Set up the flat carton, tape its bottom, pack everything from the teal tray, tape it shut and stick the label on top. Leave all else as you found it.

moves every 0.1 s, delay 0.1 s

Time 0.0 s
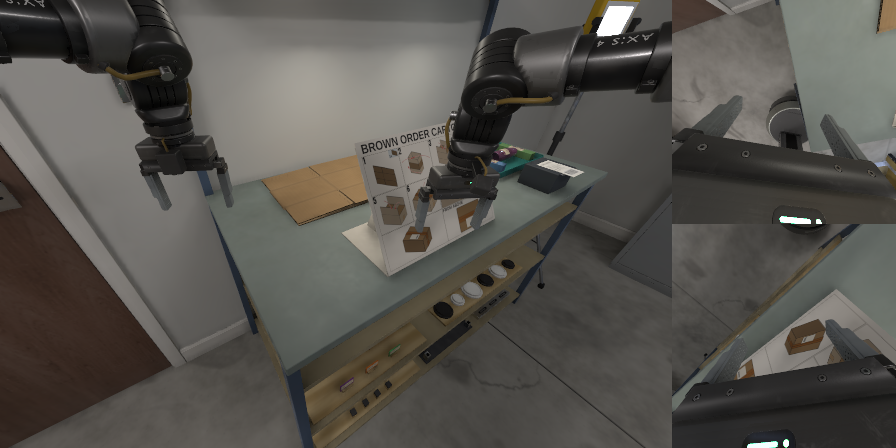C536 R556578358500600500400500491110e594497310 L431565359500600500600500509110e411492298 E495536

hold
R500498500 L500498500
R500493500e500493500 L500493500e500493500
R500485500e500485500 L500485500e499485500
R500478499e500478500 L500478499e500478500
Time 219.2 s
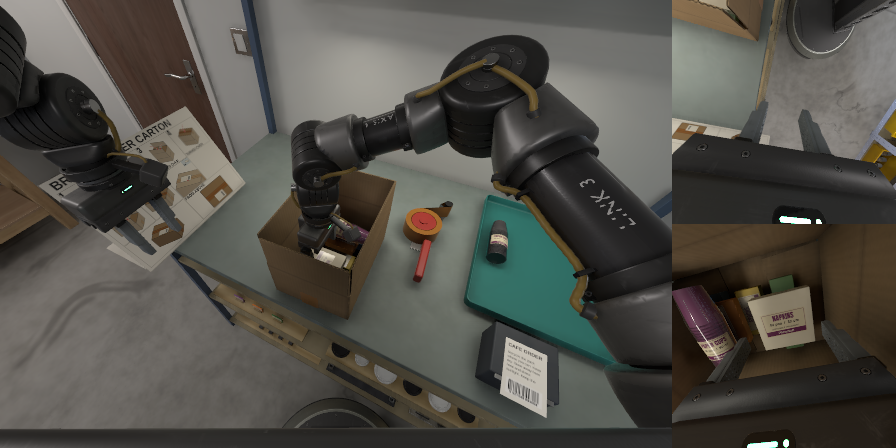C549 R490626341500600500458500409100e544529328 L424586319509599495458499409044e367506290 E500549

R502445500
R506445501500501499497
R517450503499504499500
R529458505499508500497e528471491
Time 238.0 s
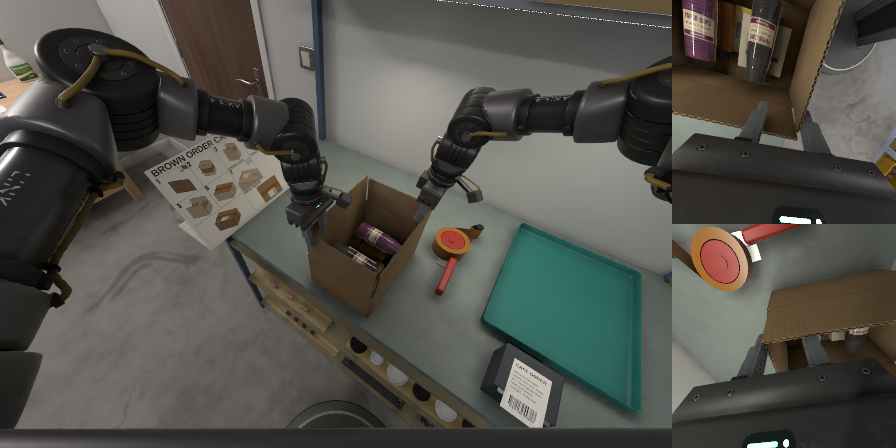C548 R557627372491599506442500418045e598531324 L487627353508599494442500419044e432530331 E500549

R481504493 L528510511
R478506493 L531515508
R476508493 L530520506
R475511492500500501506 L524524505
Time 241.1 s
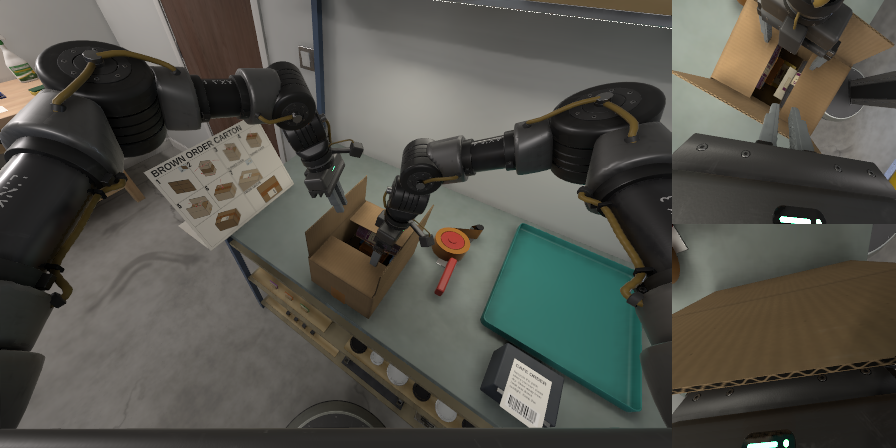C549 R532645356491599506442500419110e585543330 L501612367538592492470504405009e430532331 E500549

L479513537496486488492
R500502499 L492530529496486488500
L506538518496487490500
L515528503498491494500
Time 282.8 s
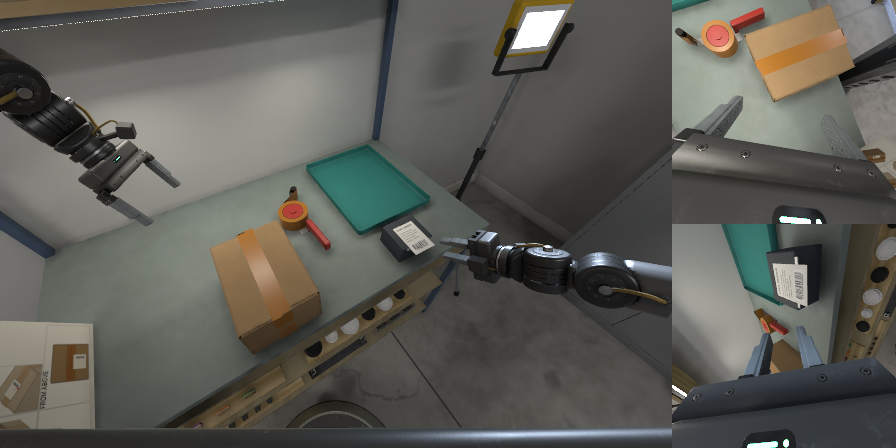C549 R569638351444550566531586460034e650568270 L403599355547588496492500400109e361527295 E500549

R509552514526514516500e467576504
R508544509522512513500
R504524503514507508500
R501506500
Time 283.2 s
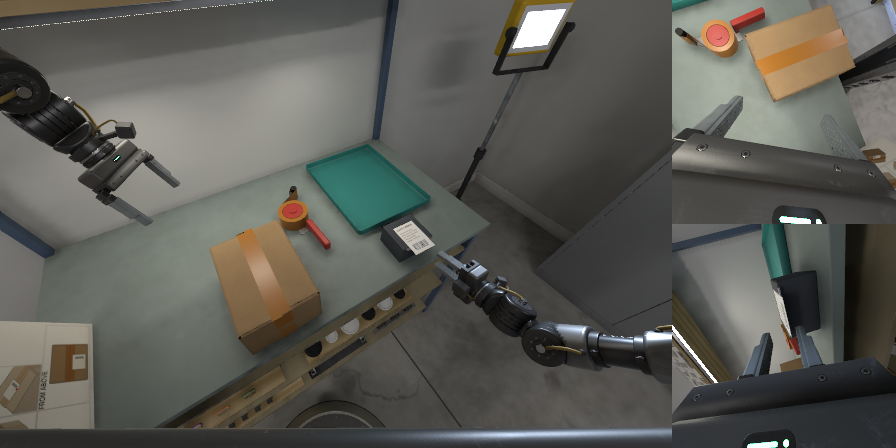C549 R572657355450517585508599485034e639595271 L403599354547588496492500400109e361527294 E500549

hold
R499499500500501500500
hold
R500500501
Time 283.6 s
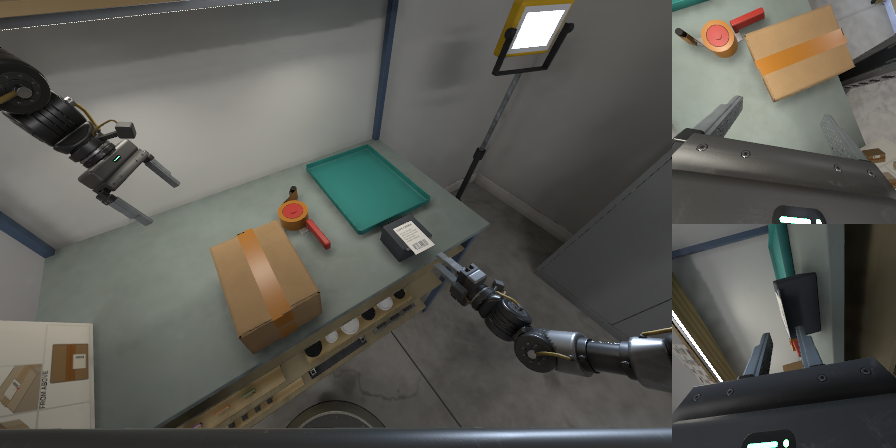C549 R572657356451514586507599488034e637599271 L403599354547588496492500400109e361527295 E500549

hold
hold
hold
R501500501
hold
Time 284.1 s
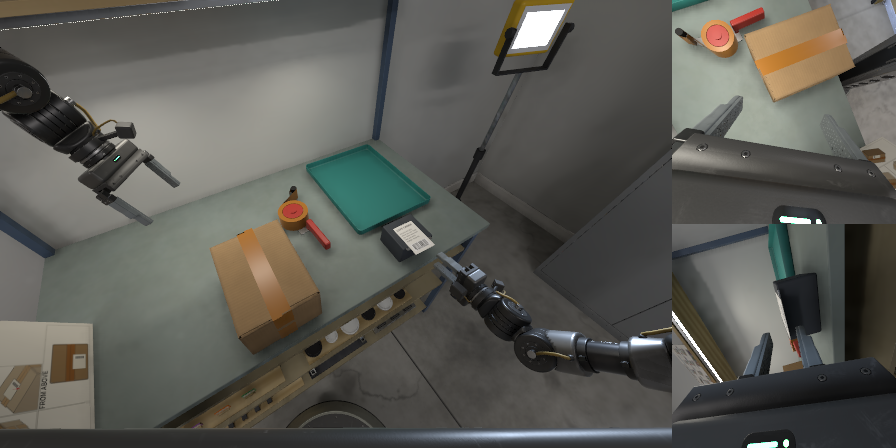C549 R572657356451514586506599488034e637599271 L403599354547588496492500400109e361527295 E500549

hold
hold
R493504513500499500500
R486508526
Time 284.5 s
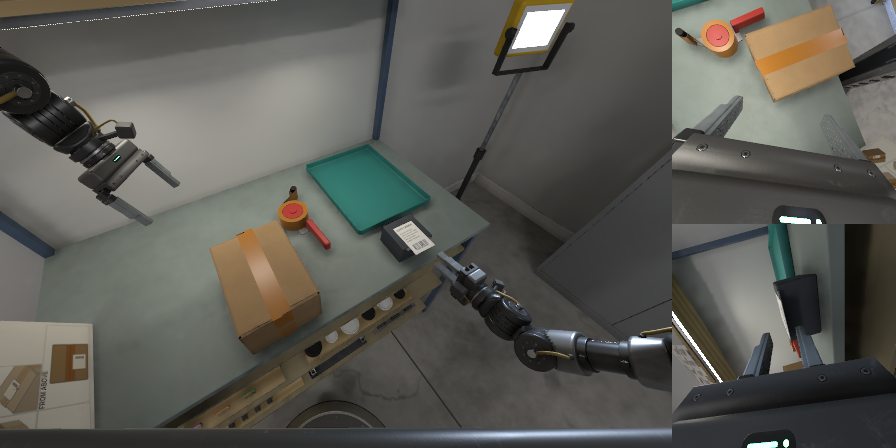C549 R572657356451514586507599488034e636599271 L403599354547588496492500400109e361527295 E500549

R483507531
R486504526
R491502518
R495500510
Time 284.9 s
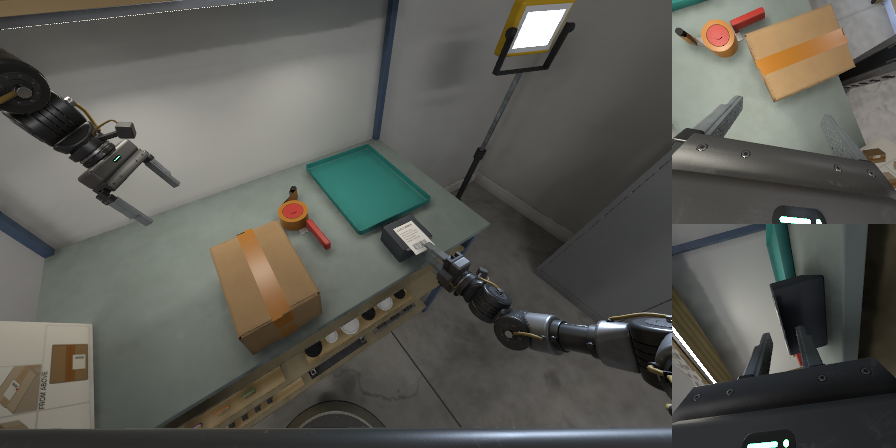C549 R566660367450514586506599488034e630603277 L403599354547588496492500400109e361527295 E500549

R498499504
R499499501
hold
R499500500500500500466
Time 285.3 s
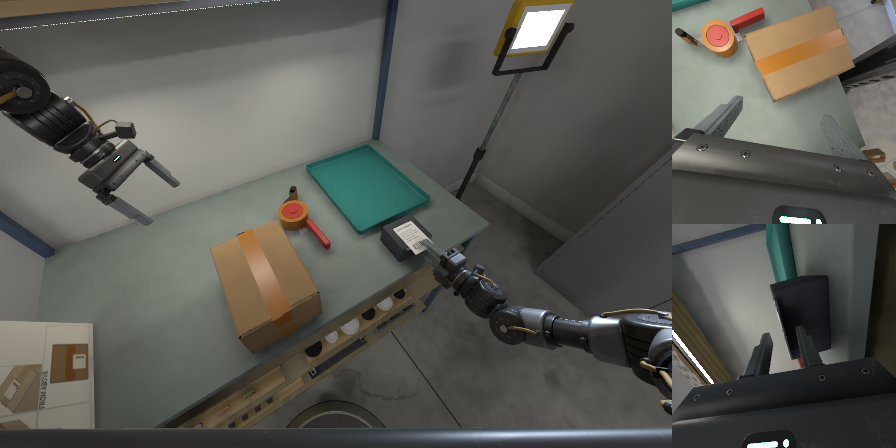C549 R565660369450514586507599488034e628604279 L403598354547588496492500400109e361527295 E500549

R500500500
hold
hold
hold
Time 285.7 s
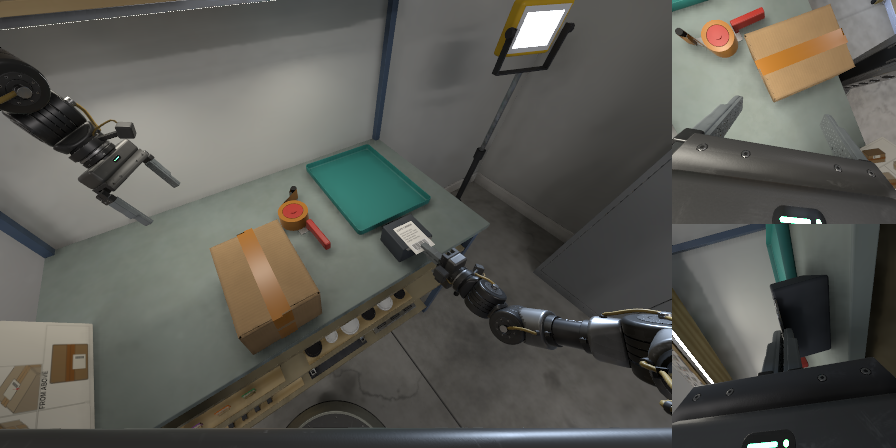C549 R565659370450513586506599488000e628604279 L403598355547588496492500400109e361527295 E500549

hold
R501502499
R504497494
R507490489
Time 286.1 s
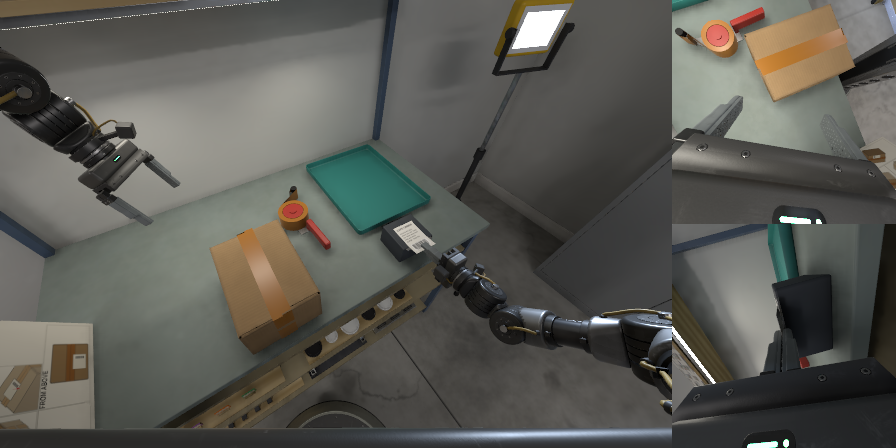C549 R565659369450513586506599489000e628604279 L403599354547588496492500400109e361527295 E500549

R508474486
R507465487e523473493
R504474492
hold
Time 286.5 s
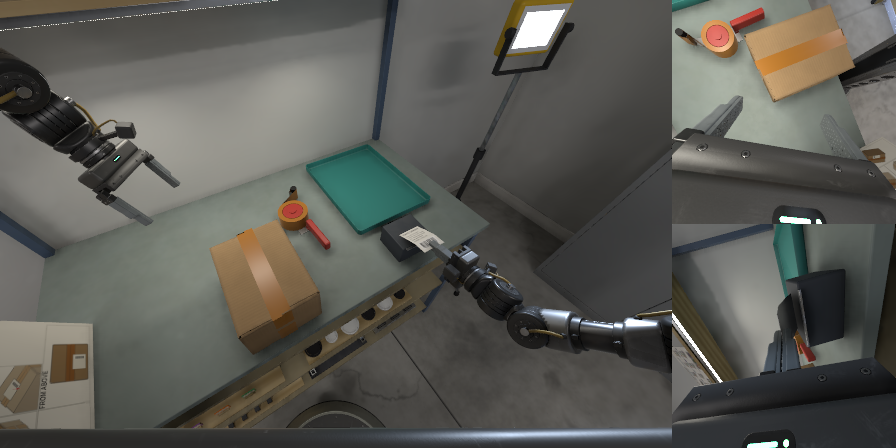C549 R568649364451514586507599488000e635597276 L403598355547588496492500400109e361527295 E500549

R499499501
hold
hold
R480488493 L510505497500496500489
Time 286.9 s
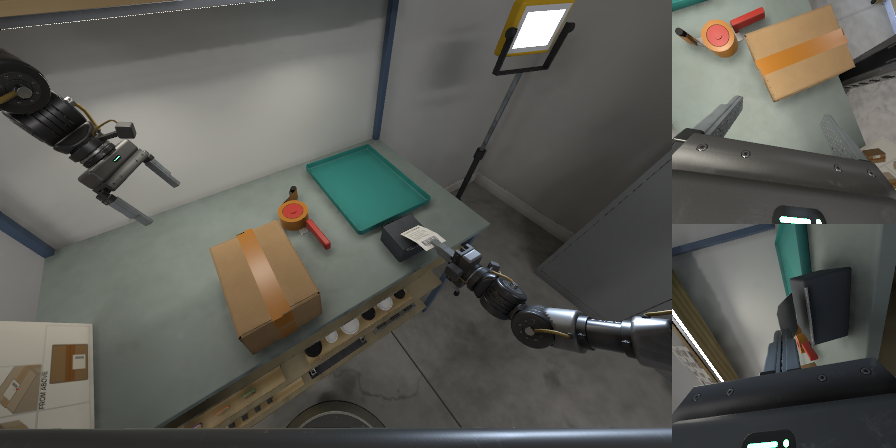C549 R568648364450514586507599488000e637595275 L403599354547588496492500400109e361527295 E500549

R459477486 L520511496500492501476
R447471483 L524514496500489501500
R447473485 L524513497501489500464
R446476487499499499500e482512516 L525513496501489499500
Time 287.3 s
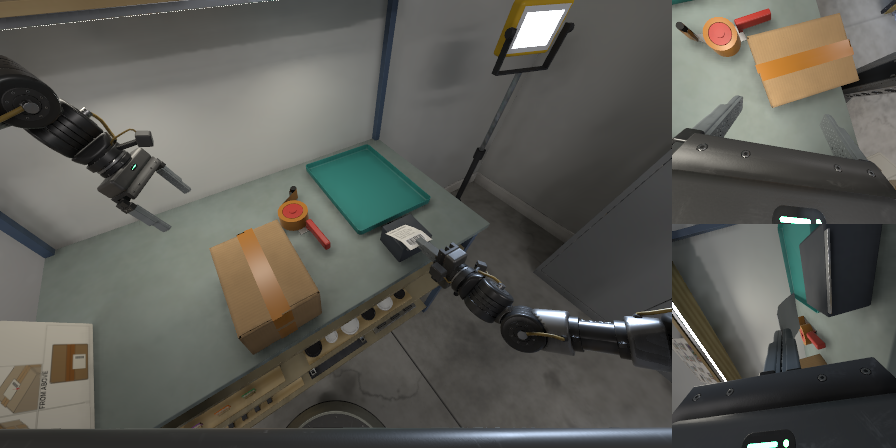C549 R553639359450514586507599488000e636596277 L411603353546589501503500400109e359531294 E500549

R443480488497499498500e476514521 L526513496500489499460
R442484490494500497500e470516525 L526513497500489499460
R442488491492500496500e464517526 L525513497501490499460
R441490492491500494500e459516529 L525513496501490499500
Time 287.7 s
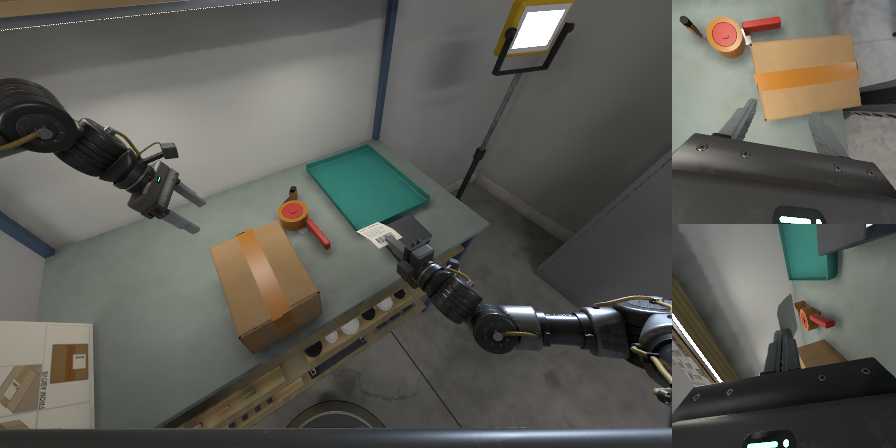C549 R529631355451521585510598482000e626602285 L421608352546589509519500402066e357535293 E500549

R440491493490500494500e452515531 L524513496500490499477
R440492493490500494500e447513532 L524513496500490499500
R440491493490500494500 L525513496500489499500
R441492492489500494500 L526513496501489499500
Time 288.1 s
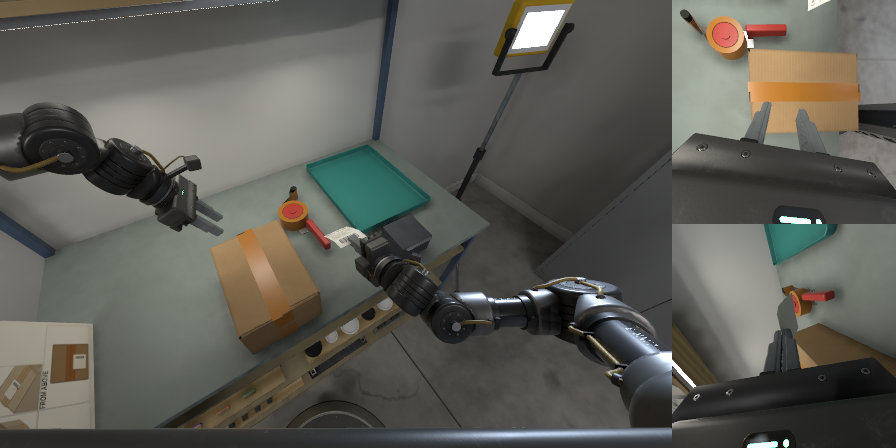C549 R505628352453536581518593469000e607608297 L431614350545588516533500406036e358539295 E500549

R441492492489500494500 L525513496501490499500e507506510
R440491492490500494500 L525513496501490498500e509506511
R441491492490500494500 L523512496500490498497
R443492491490500494500 L515507497
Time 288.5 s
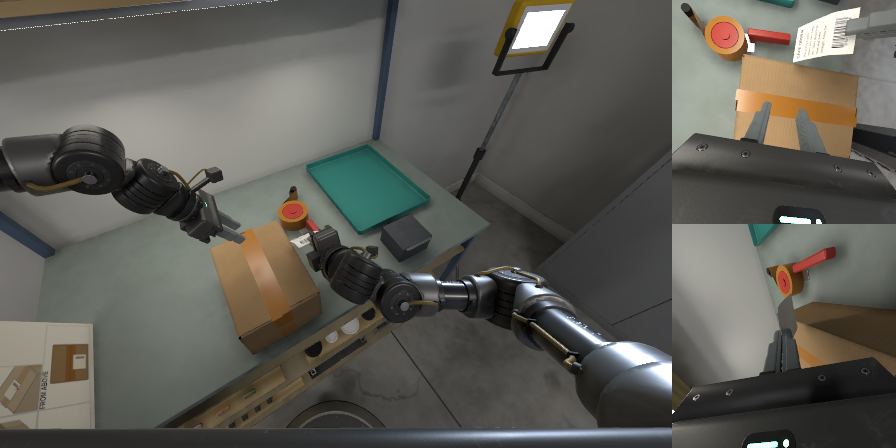C549 R480624349457551574526586456000e582613305 L442620349543587523547500412036e362542299 E500549

R447492491490500495500 L506502498500498499500
R465494494494500497500
L499500500
hold
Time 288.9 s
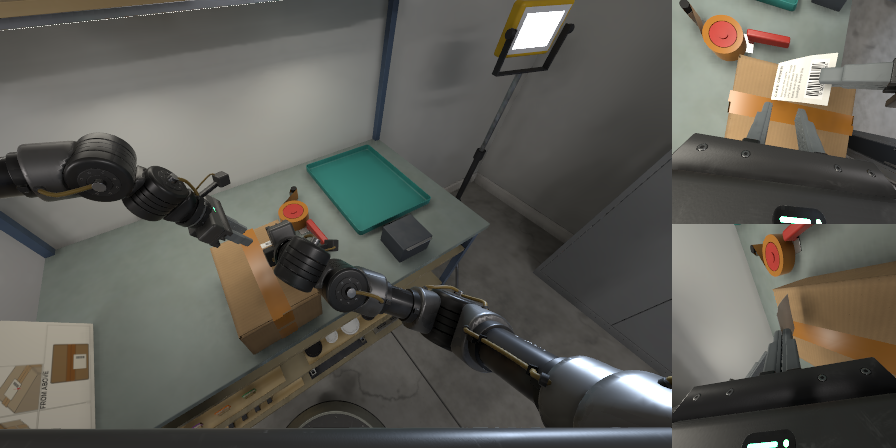C549 R463622346461562568531579447000e555621298 L445621348544586525550499413033e364544301 E500549

R503500500
hold
hold
hold
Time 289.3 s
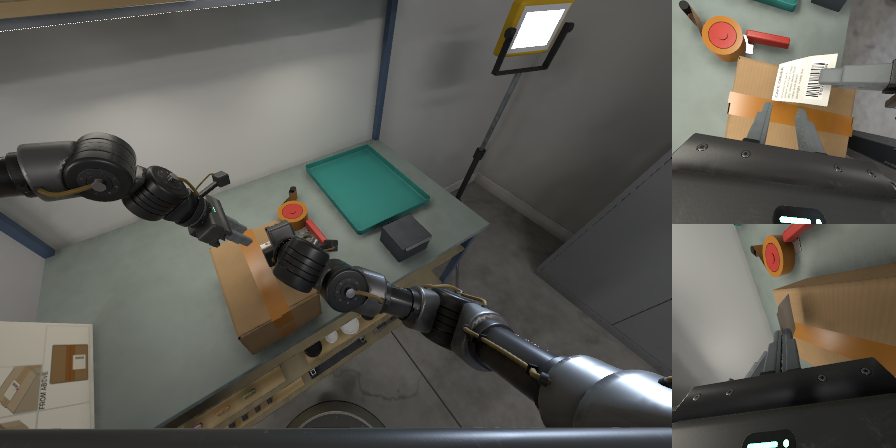C549 R462622346460561568531579447000e553621298 L444621348543587525550500413033e362544301 E500549

hold
hold
hold
hold
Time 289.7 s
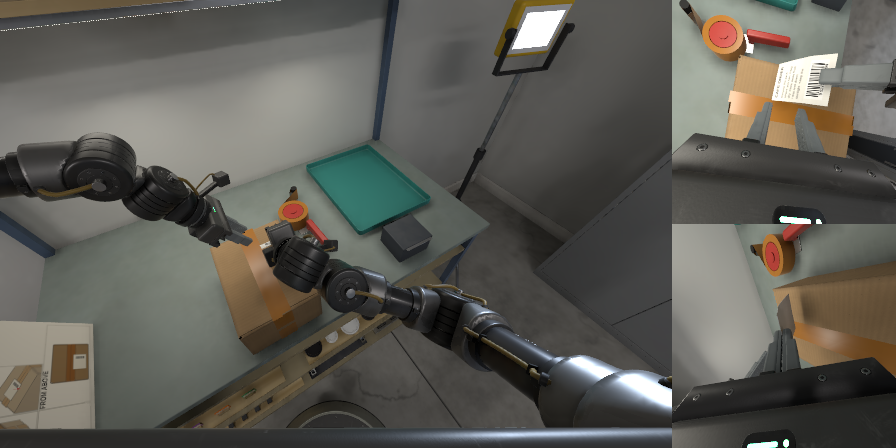C549 R462622346460561568531579447000e554621298 L444621348544587525550499413033e363544301 E500549

hold
R500500501
R500500501
hold
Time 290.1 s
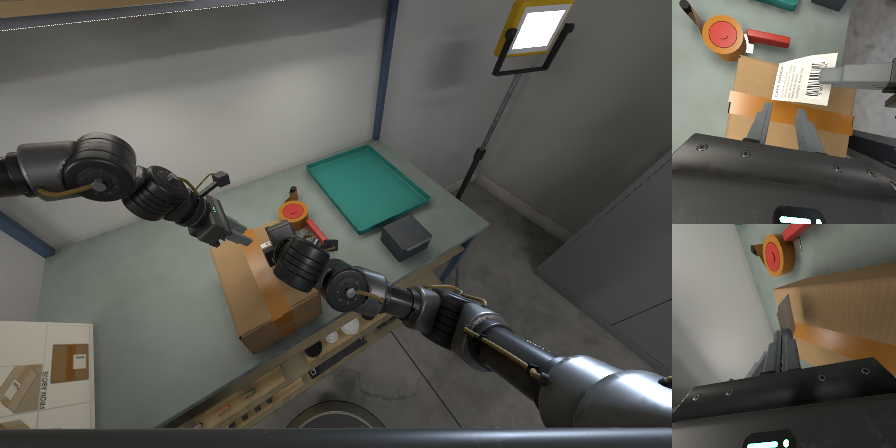C549 R463622346460561568531579447000e554621298 L444621348544587525550499413033e363544301 E500549

hold
R501513499 L503504501
R501526498 L506509502
R504532495 L511518505
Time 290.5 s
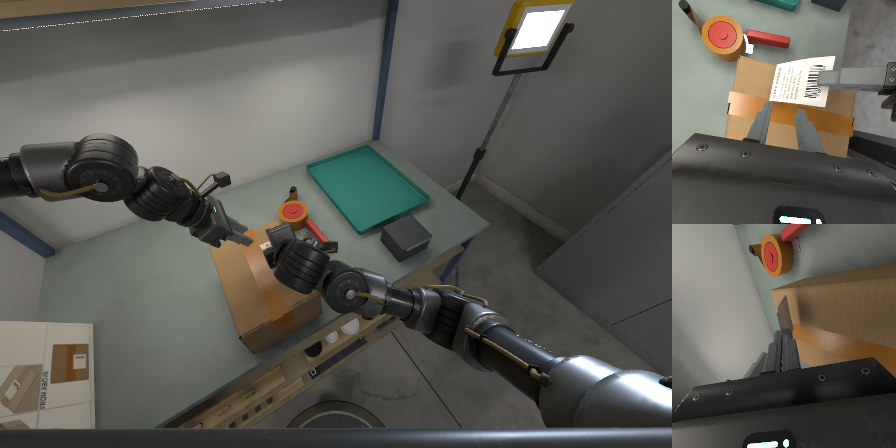C549 R462625346460562568531579447000e555621298 L445622349544587525550500413033e363544301 E500549

R506530491 L516526508
R507526490 L519531510
R505521492 L519532511
R503517495 L519530511e521518517
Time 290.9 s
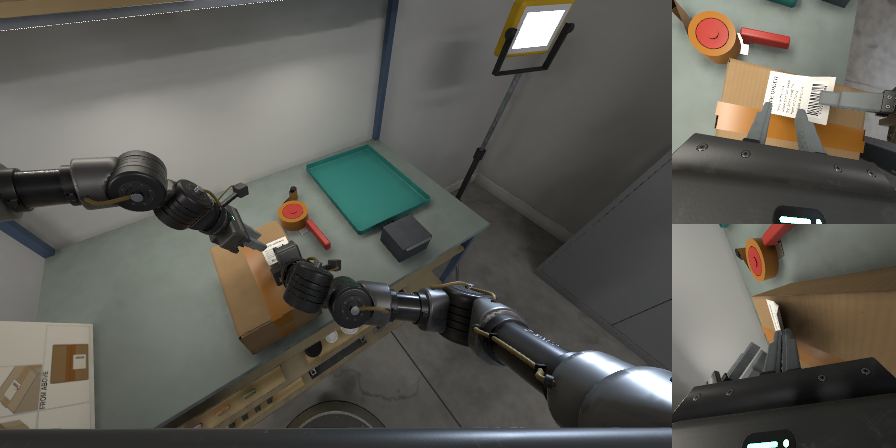C549 R464637343460561568531579447000e561620300 L451633352544587524550499413033e369550307 E500549

R501513496 L517527510e520516515
R501508498 L511523506e513514509
R501503499499499500514 L504518501
R500499499 L500509500
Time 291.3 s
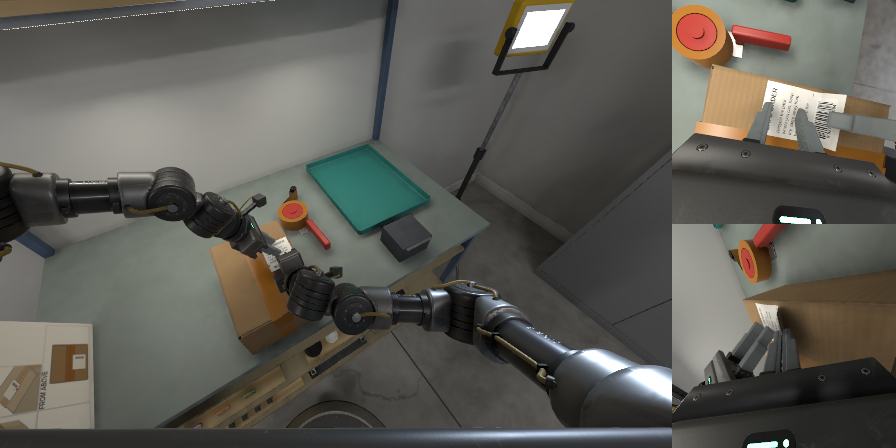C549 R465641342460561568531579447000e563619301 L457643355544587524550499413033e376557312 E500549

R500497498500500500520 L499506499
R501496498 L500506499
R502496496500500500505
R505497492
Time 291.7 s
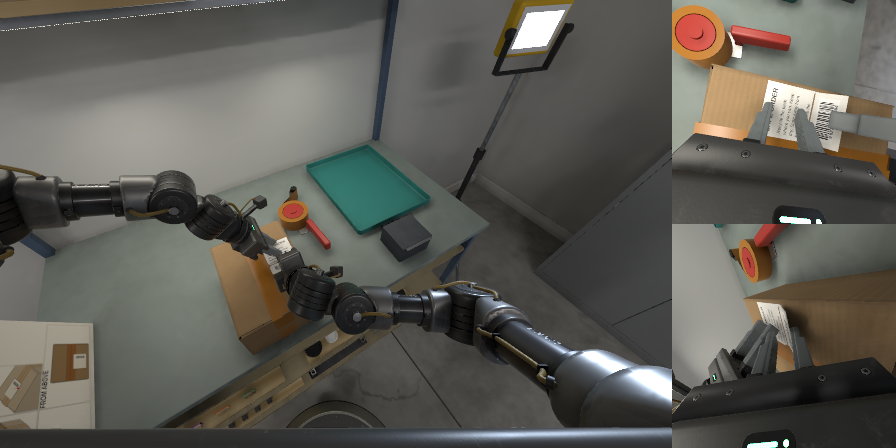C548 R465640342460561568531579447022e563619301 L457644356544586525550500413033e376558313 E500549

R507497488499500500504
R510497483
R512495479500500500510
R514489478
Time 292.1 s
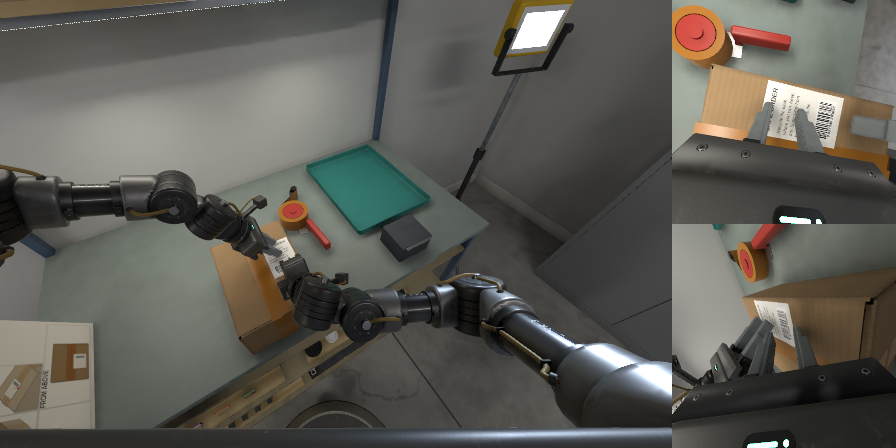C548 R469639335460562568531579447033e566616304 L457644356544586525550500413033e376558313 E500549

R514481478500500500524 L499504500
R512471480 L500497500
R509463484499500499534 L501491498
R506456488e493491506 L506489490
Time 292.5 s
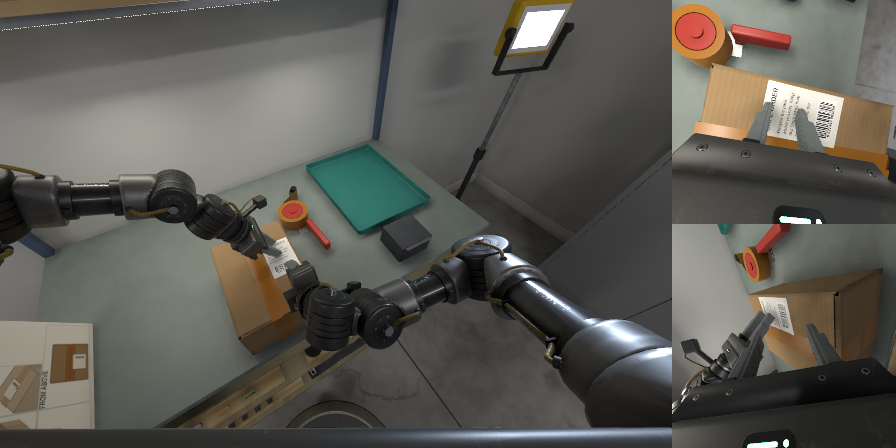C549 R475628326460562568531579447074e567601316 L458642355544587525550499413033e376557312 E500549

R504456491e490492505 L509495481
R502470495e492493504 L508506484
R500488499e496498502 L504514493
Re499499501 L501512500
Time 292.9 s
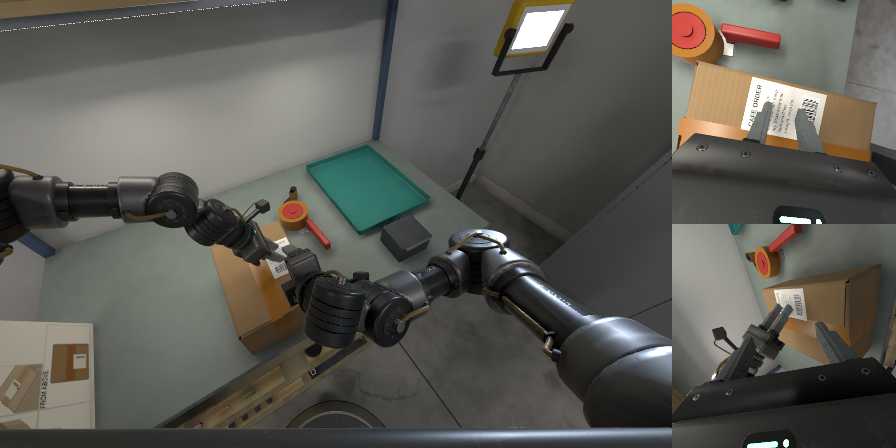C548 R476616324460562567531578446084e565600318 L460643350543587525550500413033e376558313 E500549

L500503501
R500500501 L499497501
L500490499
L506489491
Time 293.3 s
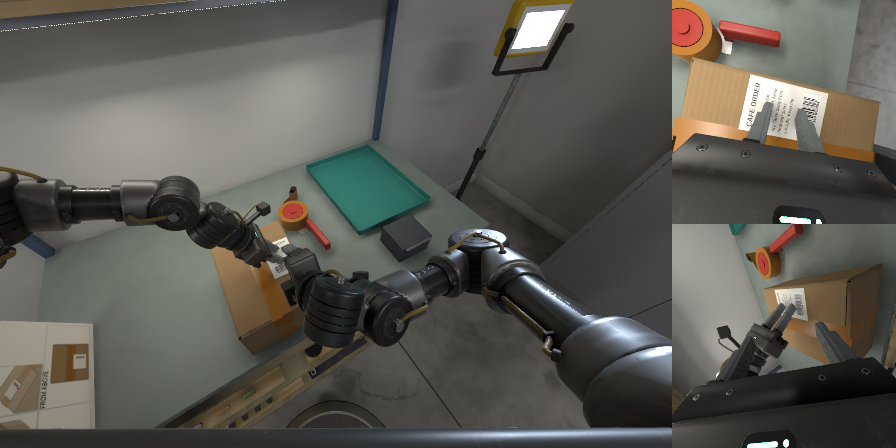C549 R476616324460562568531578446084e565599318 L460643350543587525550500413033e376559312 E500549

L510496482
L509507484
L504514493
L501511500
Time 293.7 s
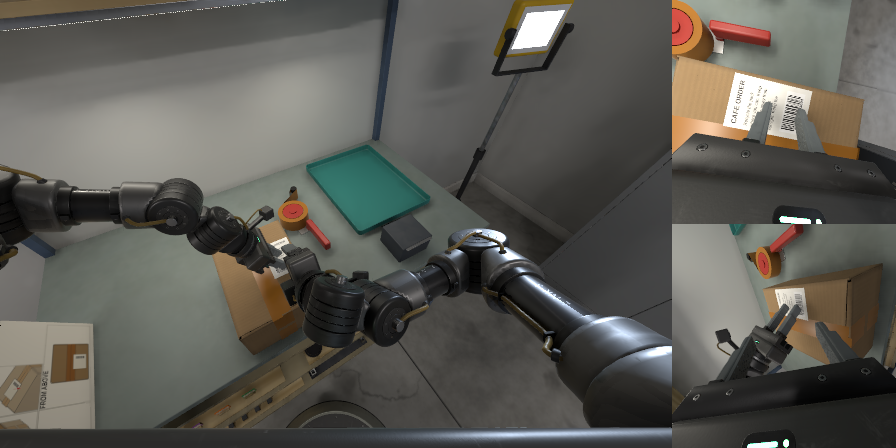C548 R476616324460562568531579446084e564599318 L463644345544587525550500413033e377560313 E500549

L499504501
L499497501
L498487500e500487501
L494470497e493476497
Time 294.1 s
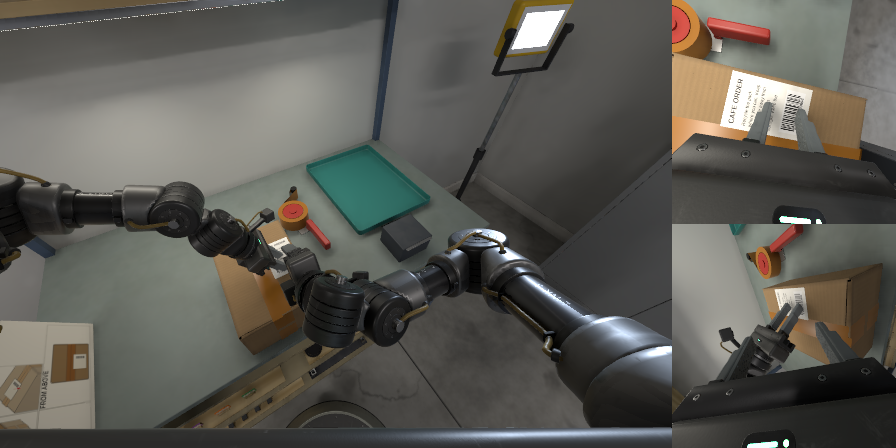C549 R476616324460562568531578446084e565599318 L463643345544587525550500413033e377560313 E500549

L488457492e486469491
L483449489e481465486
L481450488e481465483
L487467493
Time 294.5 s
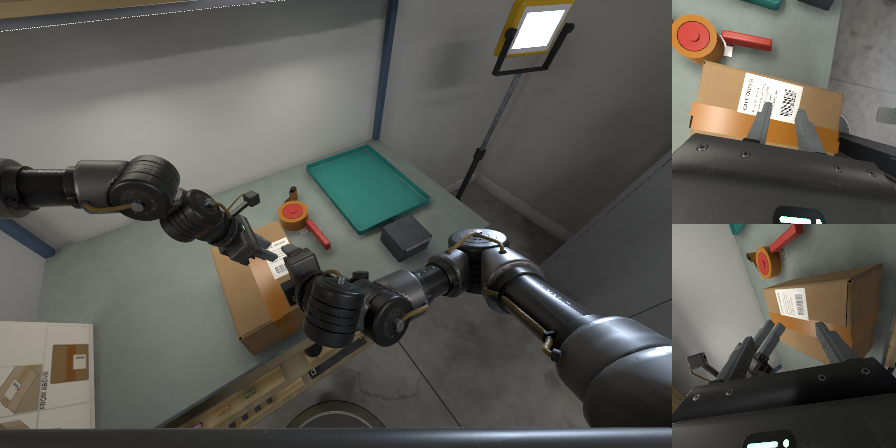C549 R476616324460562568531578446084e565600318 L458626342544586525550500413033e372549310 E500549

hold
L500499501
hold
hold
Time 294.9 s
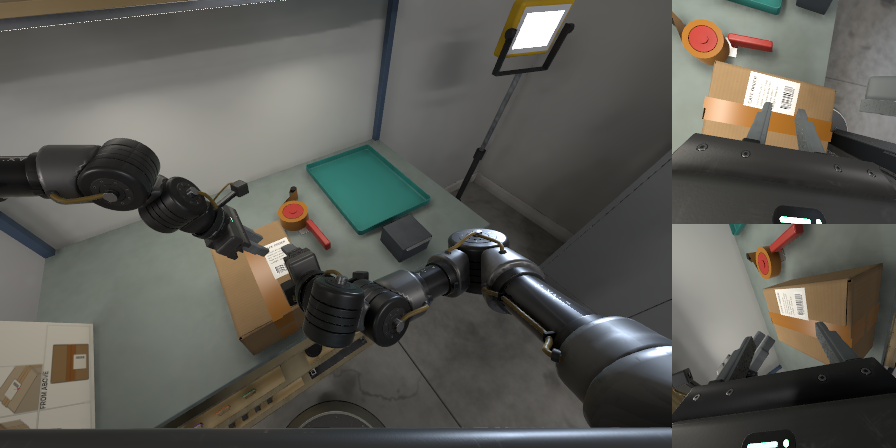C549 R476616323460562568531578446084e565599317 L456620340544587525550499413033e369543306 E500549

B500500502
B500500510
B500500523
R499500500 L499500500 B500500536
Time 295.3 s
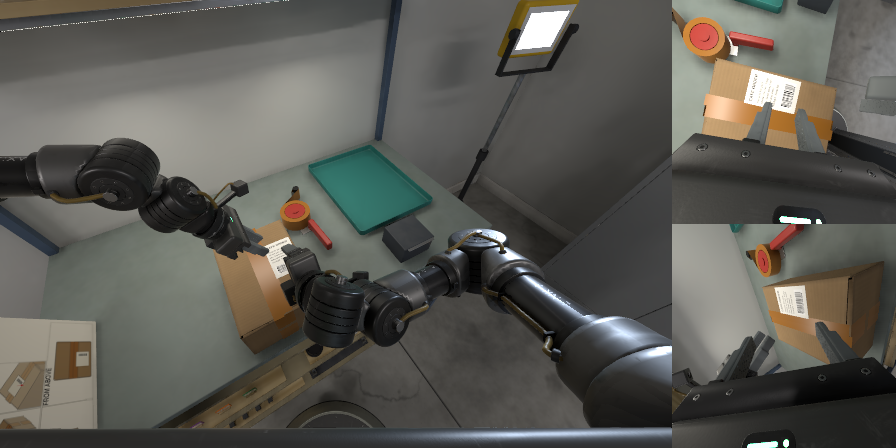C549 R476616324460562568531579446084e565599317 L456620340543587525550500413033e369543308 E500549

B500500547
L498500499500499500500 B500500556
R498500499 B500500565
L499500499 B500500571
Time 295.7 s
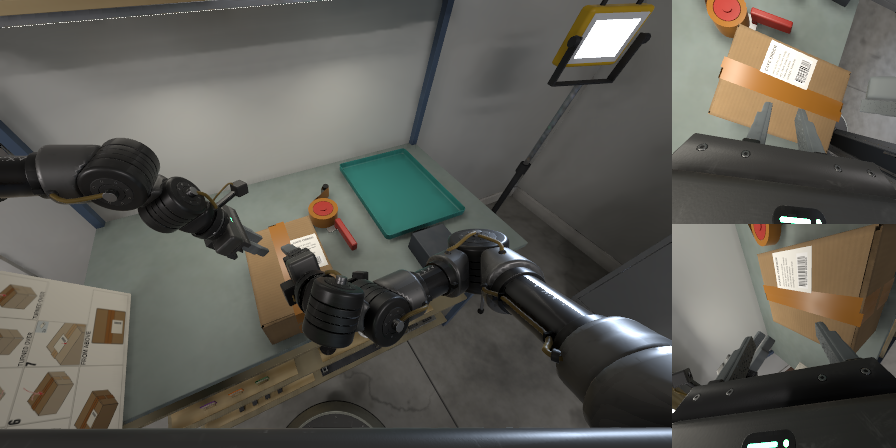C549 R476616323460562568531578446084e567599316 L456620340543587525551499414033e371543309 E500549

B500500576
B500500578
B500500581
B500500579
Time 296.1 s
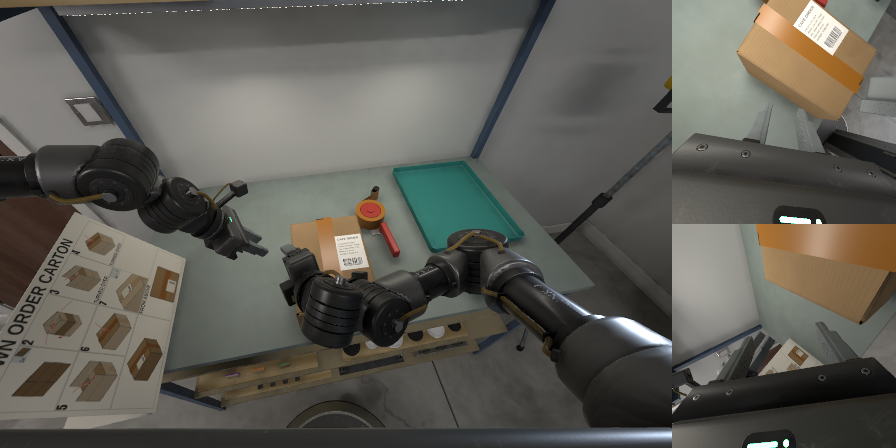C549 R475616323460562568531578446084e567599315 L455620340543587525551499414033e371543310 E500549

L500499499 B500500576
B500500570
B500500565
B500500558
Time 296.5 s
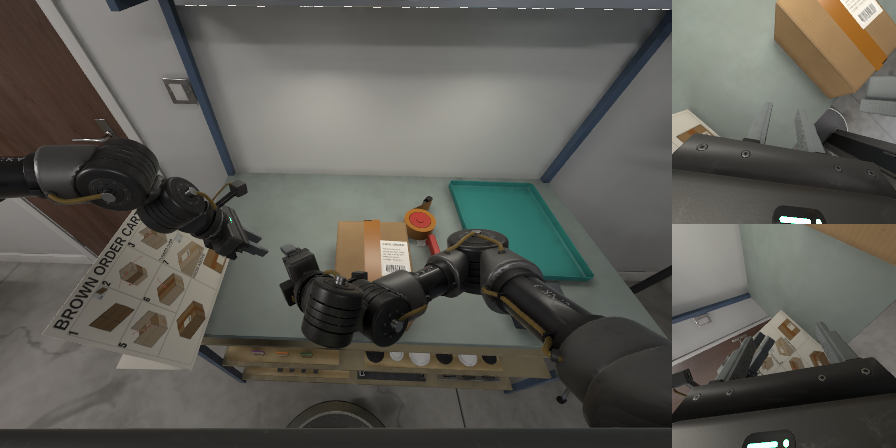C549 R475616324460562568531578446084e567599316 L455620340543587525551499414033e371543309 E500549

L501500500 B500500547
B500500535
R502500500 L502500500 B500500524
B500500512
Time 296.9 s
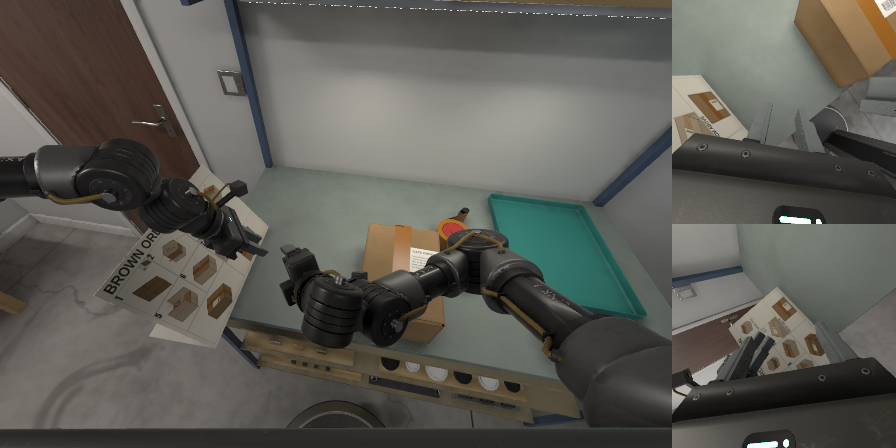C549 R476616324460562568531578446084e566599317 L456620340543587525551499414033e370543307 E500549

L503500501
R502499500
hold
R500500500
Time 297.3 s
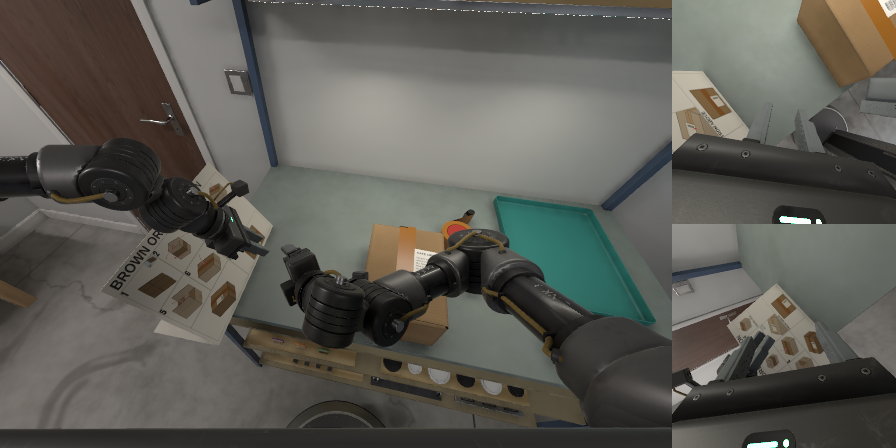C549 R476616323460562568531578446084e564599318 L456620340543587525551500414033e369543306 E500549

hold
hold
hold
R511508493498494505503 L490486507498496500504
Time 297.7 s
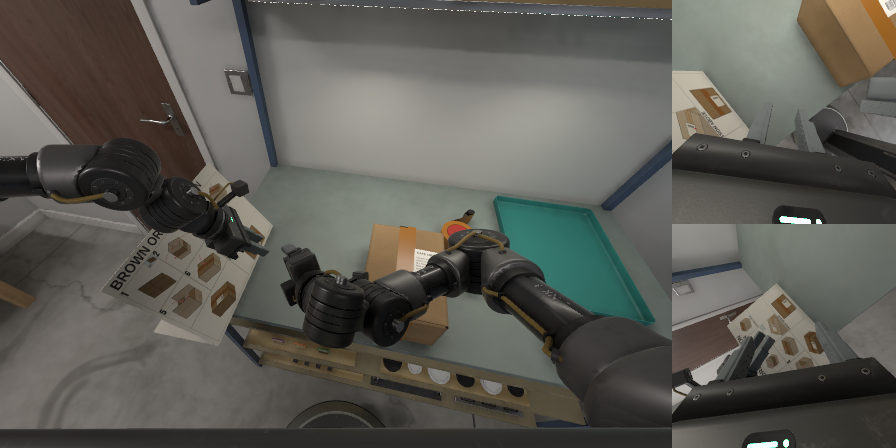C549 R476616324460562568531578446084e565599318 L456620340543587525551500414033e369543307 E500549

R522516485497487509500 L479473515496492499500
R530520482497485511506e566536462 L473466519495490499508
R531518483500489512500e567543444 L471470517494489499500
R531518484503492511500e567543428 L467474518493488499500
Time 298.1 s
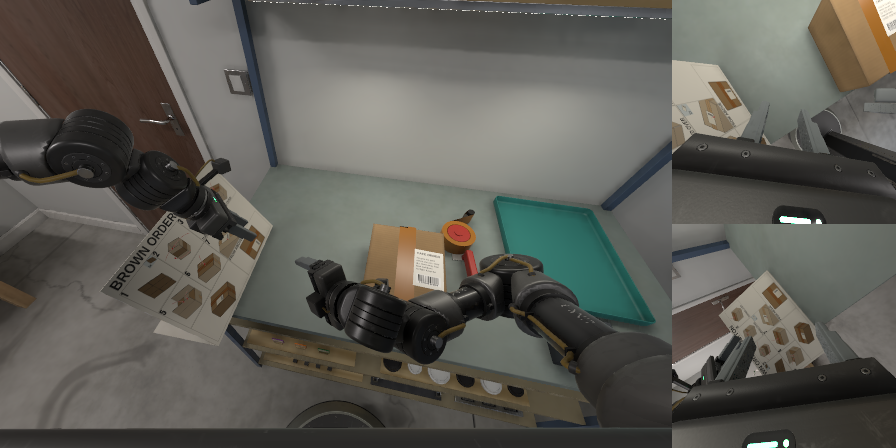C549 R484622318443559558530580448087e581608309 L447610346542587525560494420041e365538302 E500549

R529518484505494509503e559538420 L464479517493488498503
R529518485507497507500e543535416 L461481516493487497500
R530518486509501505500e531526420 L461485513493487496500
R534519486511504503503e525519418 L457486512492486495504
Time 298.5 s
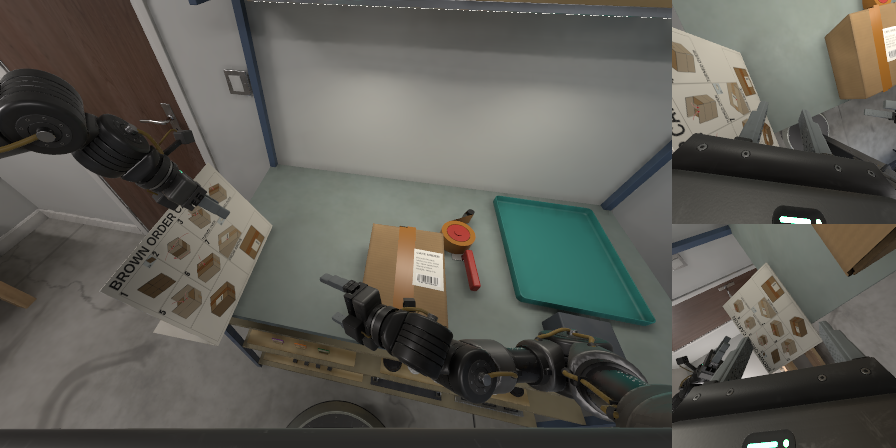C549 R498630311433545559522588458093e607626271 L430600354541588523574483435044e359533294 E500549

R541523485513508498500 L448489511491483494500
R547527483515511492503 L441494508490480491500
R549529482517513484500 L436502504489478489500
R548528482516513478500 L436512500489478488500e483513474
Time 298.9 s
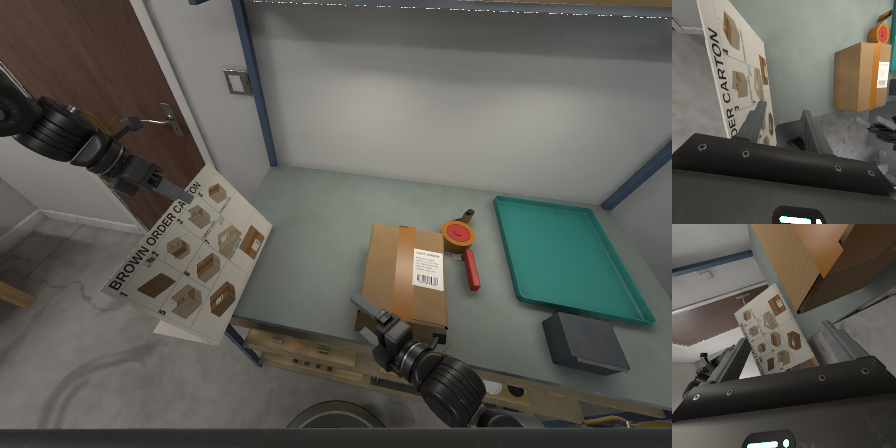C549 R513638305442538572524593471099e612629245 L410597357545587522584468456048e353534287 E500549

R544526484514511474500 L441523497491480487500e484516474
R540524486512509473500 L453526496494484489503e488515478
R537522487510507472500 L475517497497491495500e494511488
R531518488507505475500 L494504500499497499500e497503496
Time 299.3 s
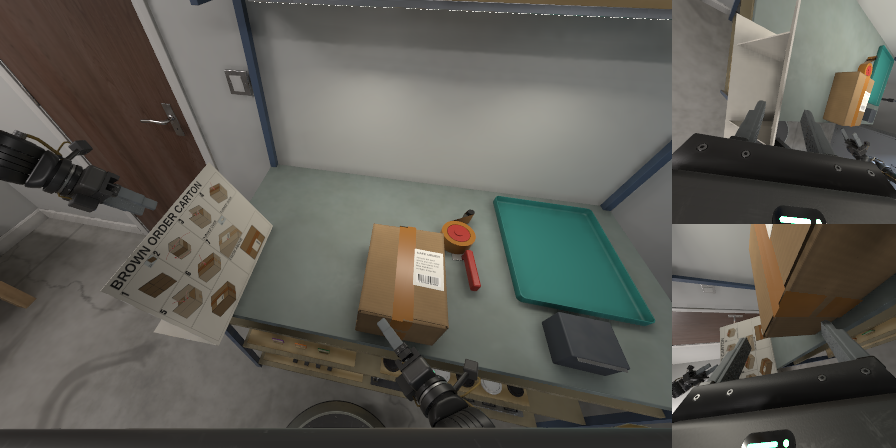C549 R531648299467538586553583483099e612628220 L389606356553581524585450483051e348540277 E500549

R518510493503503486500 L502499501
R507505498501501495500
hold
hold
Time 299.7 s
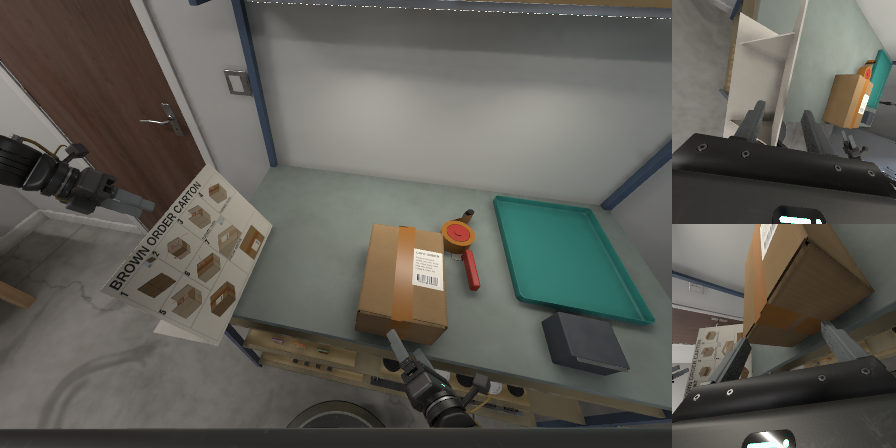C549 R537652297477539589567573485099e610627212 L388606356553581525585450484051e347541276 E500549

hold
hold
R500500499 L501499499
hold
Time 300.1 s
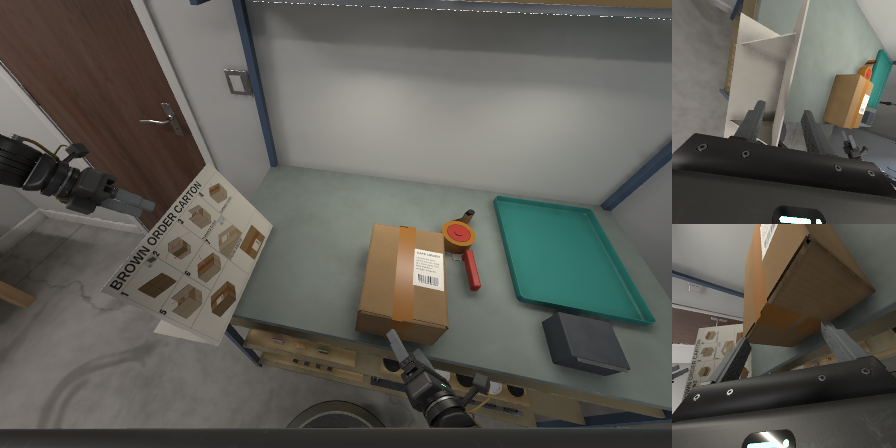C549 R537652297477539589567573485099e610628212 L388606356553581525585450484051e347541276 E500549

hold
hold
hold
hold
